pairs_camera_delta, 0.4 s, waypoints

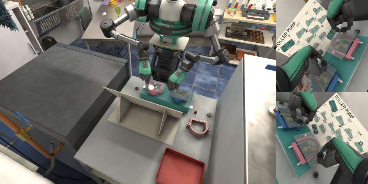R 63 -76 1028, 2 68 74, 8 73 -68, 10, tips 15 28 125, 15 63 126, 7 43 69, -10 41 61, -22 40 55. L 216 -27 978, 2 69 73, 80 -44 40, 11, tips 15 -28 124, 15 -64 125, 7 -44 69, -10 -41 61, -21 -40 56. Base. Camera 834, -2 -68 -73

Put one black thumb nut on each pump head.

R: position x=+1 y=+5 z=+5 grip=-10 thumb thumb_x=+0 thumb_y=+5 thumb_z=-1 index index_x=+1 index_y=-5 index_z=-2 middle middle_x=+0 middle_y=+0 middle_z=+0 ring ring_x=+0 ring_y=+0 ring_z=+0 little little_x=+0 little_y=+0 little_z=+0 | L: position x=+0 y=+4 z=+4 grip=-11 thumb thumb_x=+0 thumb_y=-5 thumb_z=-1 index index_x=+1 index_y=+4 index_z=-1 middle middle_x=+0 middle_y=+0 middle_z=+0 ring ring_x=+0 ring_y=-1 ring_z=+0 little little_x=+0 little_y=+0 little_z=+0 | base forward=+0 left=+0 turn_left=+0.0
